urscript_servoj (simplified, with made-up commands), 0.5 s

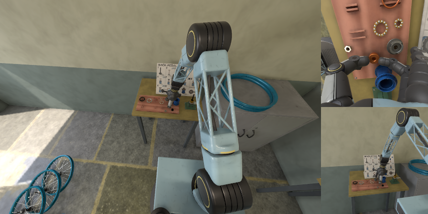R joints -13 46 -1 105 17 27 8, 702 179 25, 2 13 -99, 98 -18 0, 22, tips 0 -25 158, 30 104 172, 0 20 160, -30 103 173. Torso joints 553. Camera 15 210 867, 60 5 -79, 8 -100 0
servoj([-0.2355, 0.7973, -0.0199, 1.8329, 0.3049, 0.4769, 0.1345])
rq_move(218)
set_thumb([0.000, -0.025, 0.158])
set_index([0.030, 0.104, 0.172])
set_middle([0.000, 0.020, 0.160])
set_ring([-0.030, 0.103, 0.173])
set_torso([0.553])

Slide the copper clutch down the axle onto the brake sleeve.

servoj([-0.2587, 0.6553, -0.0790, 1.8646, 0.3091, 0.5786, 0.2365])
rq_move(243)
set_thumb([0.000, -0.018, 0.155])
set_index([0.030, 0.096, 0.176])
set_middle([0.000, 0.012, 0.156])
set_ring([-0.030, 0.097, 0.176])
